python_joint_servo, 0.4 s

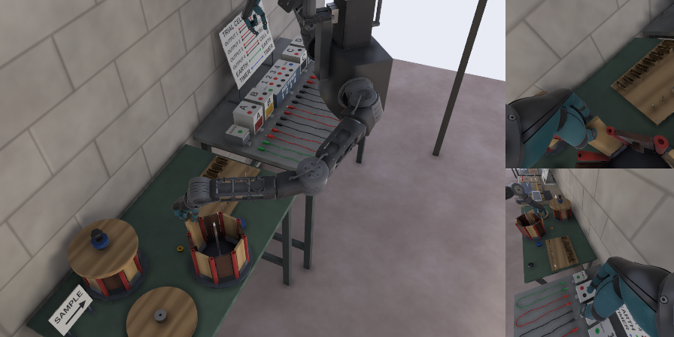R joints 74 100 -26 130 129 -102 48, 252 -320 496, -38 28 -88, 92 6 -38, 13, tips 15 27 125, 15 66 126, 6 43 74, -10 40 66. L joints 71 40 -67 56 90 -65 -39, 697 313 174, -4 10 -99, -67 74 10, 4, tips 17 -40 122, 22 -60 125, 4 -59 122, -10 -41 66. Torso joints 385. Base. Camera 669 1364 1434, -14 -69 -71, -97 25 -6
right.servo_j([1.295, 1.753, -0.453, 2.265, 2.254, -1.781, 0.844])
right.gripper.move(0.013)
right.move_thumb(0.015, 0.027, 0.125)
right.move_index(0.015, 0.066, 0.126)
right.move_middle(0.006, 0.043, 0.074)
right.move_ring(-0.010, 0.040, 0.066)
left.servo_j([1.244, 0.691, -1.167, 0.975, 1.566, -1.127, -0.686])
left.gripper.move(0.004)
left.move_thumb(0.017, -0.040, 0.122)
left.move_index(0.022, -0.060, 0.125)
left.move_middle(0.004, -0.059, 0.122)
left.move_ring(-0.010, -0.041, 0.066)
torso.move(0.385)
base.move(0.000, 0.000, 0.000)

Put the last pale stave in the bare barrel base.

right.move_index(0.015, 0.066, 0.125)
right.move_middle(0.006, 0.043, 0.073)
right.move_ring(-0.010, 0.040, 0.065)
left.servo_j([1.231, 0.694, -1.152, 0.969, 1.588, -1.128, -0.700])
left.gripper.move(0.000)
left.move_thumb(0.017, -0.050, 0.118)
left.move_index(0.022, -0.055, 0.123)
left.move_middle(0.004, -0.054, 0.120)
left.move_ring(-0.010, -0.040, 0.065)
